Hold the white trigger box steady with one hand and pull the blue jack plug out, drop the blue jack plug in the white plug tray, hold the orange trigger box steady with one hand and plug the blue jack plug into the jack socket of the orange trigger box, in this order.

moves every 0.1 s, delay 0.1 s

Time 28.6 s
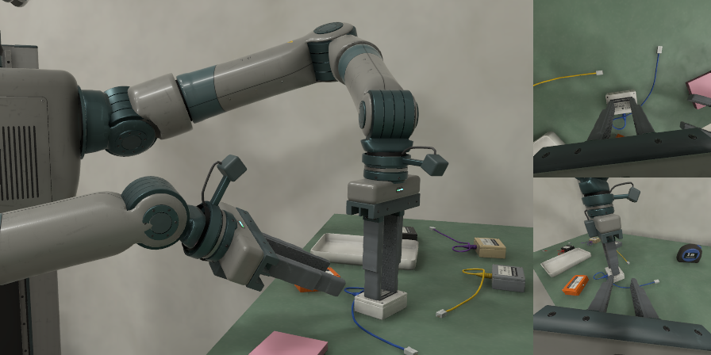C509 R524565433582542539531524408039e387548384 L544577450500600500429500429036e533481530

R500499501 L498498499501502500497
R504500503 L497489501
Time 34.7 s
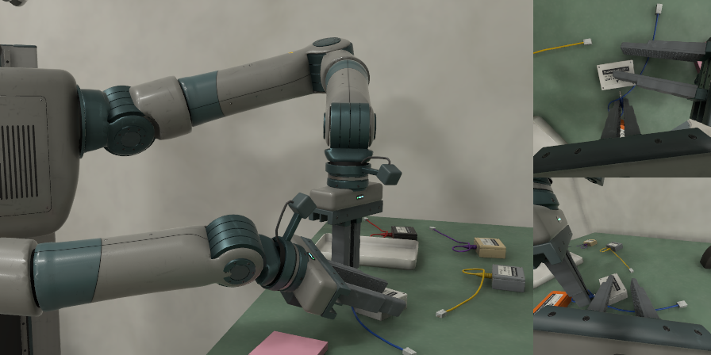C509 R547576444583538541532527409040e407554406 L532582462500600500428500430008e533488542

hold
hold
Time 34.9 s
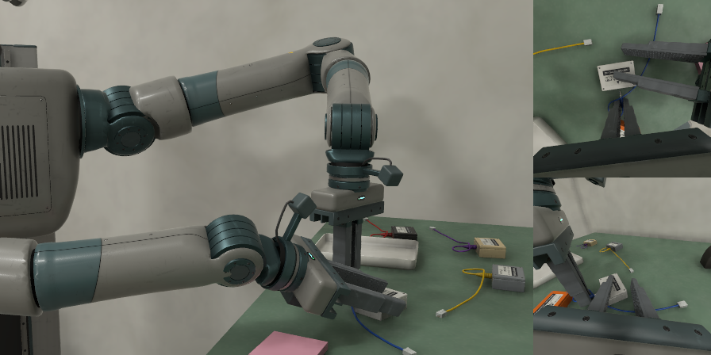C509 R547576444583538541532527409040e407554406 L533582462500600500428500430008e533488542

L499496501
L499490501
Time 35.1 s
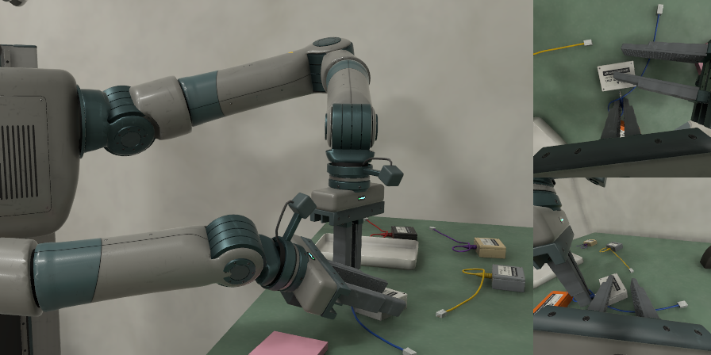C509 R547576444583538541532527409040e407554406 L533582462500600500428500430008e533488542

L500480503
L502473508500499500500
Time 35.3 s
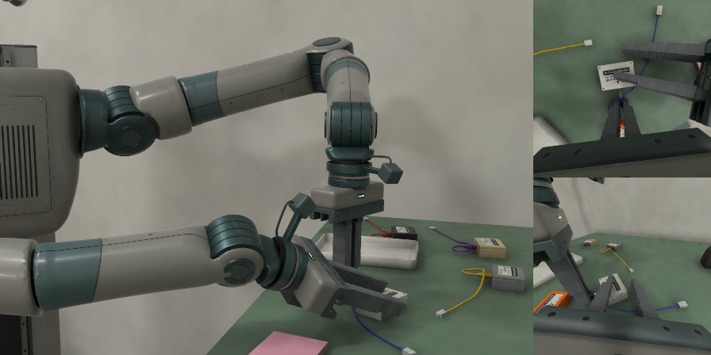C509 R547576444583538541532527409040e407554406 L533580462500600500428500430008e533487543

L510474520500496500500
L519481534500493500500
